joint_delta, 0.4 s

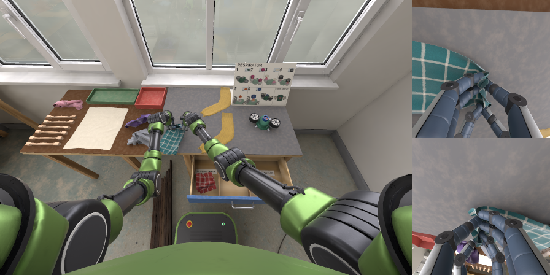R joints -29 40 39 -12 -24 -140, 710 160 792, 17 37 -91, -98 -7 -20, 0, tips 0 -8 145, 12 4 146, -12 4 147. L joints 4 22 70 19 -43 160, 714 231 790, 19 -9 -98, 97 -14 20, 0, tips 0 8 146, 12 -3 146, -12 -3 147. Torso joints 609. Base. Head 0 57. Camera 105 2 1601, 54 0 -84, 0 -100 0

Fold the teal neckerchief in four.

R497484540499480499500t500511495i500491496m500490495 L501491525498489504500t500471483i500520489m500522488 B500500500
